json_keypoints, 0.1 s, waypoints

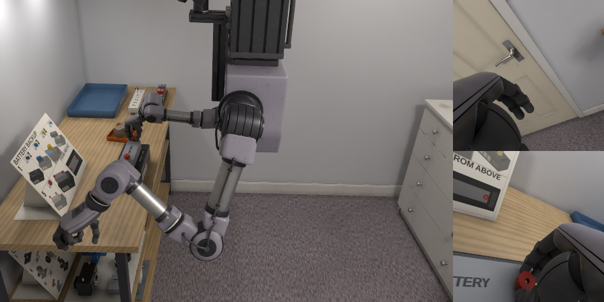R 478 -498 149, 0 1 -100, 87 -49 -1, 16, tips 14 32 124, 22 65 125, 5 62 124, -12 42 56, -27 39 52. L 469 349 281, -1 0 -100, -96 -26 0, 60, tips 15 -9 124, 24 -84 125, 5 -84 125, -11 -40 66, -27 -37 59. Base. Camera 109 1257 1099, -3 -87 -50, -100 1 4
{"right": {"points": [478.5, -498.5, 268.9, 462.7, -488.9, 148.9, 493.8, -506.6, 148.8], "thumb": [14.3, 32.4, 123.7], "index": [22.0, 64.7, 125.4], "middle": [5.0, 61.8, 124.0], "ring": [-11.7, 42.0, 56.0], "little": [-27.4, 38.8, 52.0]}, "left": {"points": [469.6, 349.0, 401.1, 430.5, 338.7, 281.2, 507.5, 359.7, 280.9], "thumb": [15.0, -9.3, 124.0], "index": [23.9, -84.0, 125.2], "middle": [5.0, -84.3, 124.8], "ring": [-11.3, -39.8, 65.9], "little": [-27.0, -37.2, 59.4]}, "base": [0.0, 0.0, 0.000]}

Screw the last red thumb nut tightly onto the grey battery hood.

{"right": {"points": [478.6, -497.3, 268.7, 471.7, -489.7, 148.7, 485.9, -504.6, 148.7], "thumb": [18.4, 51.0, 117.2], "index": [21.0, 52.6, 121.5], "middle": [5.0, 54.7, 120.9], "ring": [-11.5, 41.5, 56.9], "little": [-27.3, 39.3, 51.4]}, "left": {"points": [470.4, 348.4, 401.9, 431.1, 338.1, 282.0, 508.4, 359.2, 281.7], "thumb": [15.1, -9.1, 124.0], "index": [24.3, -84.2, 125.2], "middle": [5.0, -84.5, 124.8], "ring": [-11.5, -39.6, 66.3], "little": [-27.3, -37.1, 58.6]}, "base": [-0.2, 0.7, 0.001]}
